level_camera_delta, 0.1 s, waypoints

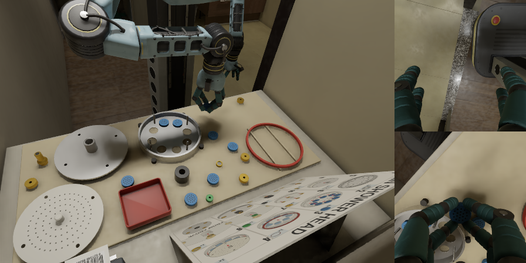R 73 475 569, 0 100 0, 96 0 -29, 5, tips 20 -10 130, 19 11 130, -19 11 130, -19 -11 130. L 233 719 1095, 0 100 0, -80 0 -59, 112, tips 19 66 131, 19 -66 131, -19 -66 131, -19 66 131. Base. Camera 1358, 6 73 68, 100 -8 0

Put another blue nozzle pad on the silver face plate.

R398499461500499501495t498502499i501496499m501497499r501502499 L500500500500500500500 B500500501
